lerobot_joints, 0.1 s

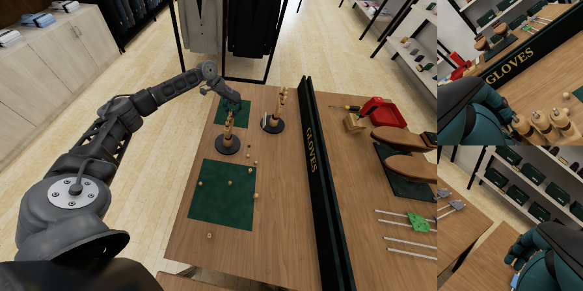R joints 36 106 -28 131 -110 78 -103, 422 -458 1123, 0 1 -100, 76 -65 0, 56, tips 15 11 124, 24 82 125, 6 82 125, -10 41 66. L joints 46 63 -40 71 102 -68 -55, 591 471 965, 3 -5 -100, -67 74 -6, 8, tips 15 -35 125, 24 -58 126, 6 -58 125, -10 -43 56. Torso joints 369. Base. Head 53 56. Camera 203 57 1521, 34 45 -83, 80 -60 0
{"right_j1.pos": 36.3, "right_j2.pos": 105.7, "right_j3.pos": -28.1, "right_j4.pos": 130.6, "right_j5.pos": -109.9, "right_j6.pos": 78.2, "right_j7.pos": -103.0, "right_grip.pos": 58, "right_thumb_x.pos": 15.3, "right_thumb_y.pos": 11.3, "right_thumb_z.pos": 124.5, "right_index_x.pos": 24.2, "right_index_y.pos": 81.7, "right_index_z.pos": 125.5, "right_middle_x.pos": 6.3, "right_middle_y.pos": 82.0, "right_middle_z.pos": 125.3, "right_ring_x.pos": -9.9, "right_ring_y.pos": 40.6, "right_ring_z.pos": 65.9, "left_j1.pos": 46.3, "left_j2.pos": 63.4, "left_j3.pos": -39.6, "left_j4.pos": 70.7, "left_j5.pos": 101.9, "left_j6.pos": -67.6, "left_j7.pos": -54.7, "left_grip.pos": 9, "left_thumb_x.pos": 14.7, "left_thumb_y.pos": -34.6, "left_thumb_z.pos": 124.9, "left_index_x.pos": 24.4, "left_index_y.pos": -58.3, "left_index_z.pos": 125.8, "left_middle_x.pos": 6.3, "left_middle_y.pos": -57.6, "left_middle_z.pos": 125.0, "left_ring_x.pos": -9.9, "left_ring_y.pos": -43.2, "left_ring_z.pos": 55.9, "t1.pos": 368.8, "forward.pos": 0.0, "left.pos": 0.0, "turn_left.pos": 0.0, "pan.pos": 53.1, "tilt.pos": 56.1}

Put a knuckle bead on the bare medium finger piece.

{"right_j1.pos": 36.3, "right_j2.pos": 105.7, "right_j3.pos": -28.1, "right_j4.pos": 130.6, "right_j5.pos": -109.9, "right_j6.pos": 78.2, "right_j7.pos": -103.0, "right_grip.pos": 58, "right_thumb_x.pos": 15.2, "right_thumb_y.pos": 11.4, "right_thumb_z.pos": 124.5, "right_index_x.pos": 24.2, "right_index_y.pos": 81.7, "right_index_z.pos": 125.5, "right_middle_x.pos": 6.3, "right_middle_y.pos": 82.0, "right_middle_z.pos": 125.2, "right_ring_x.pos": -9.9, "right_ring_y.pos": 40.6, "right_ring_z.pos": 66.0, "left_j1.pos": 46.0, "left_j2.pos": 63.3, "left_j3.pos": -39.6, "left_j4.pos": 70.7, "left_j5.pos": 101.9, "left_j6.pos": -67.3, "left_j7.pos": -54.8, "left_grip.pos": 17, "left_thumb_x.pos": 14.7, "left_thumb_y.pos": -29.6, "left_thumb_z.pos": 124.9, "left_index_x.pos": 24.4, "left_index_y.pos": -63.3, "left_index_z.pos": 125.8, "left_middle_x.pos": 6.3, "left_middle_y.pos": -62.6, "left_middle_z.pos": 125.0, "left_ring_x.pos": -9.9, "left_ring_y.pos": -43.2, "left_ring_z.pos": 56.0, "t1.pos": 368.9, "forward.pos": 0.0, "left.pos": 0.0, "turn_left.pos": 0.0, "pan.pos": 53.0, "tilt.pos": 56.1}
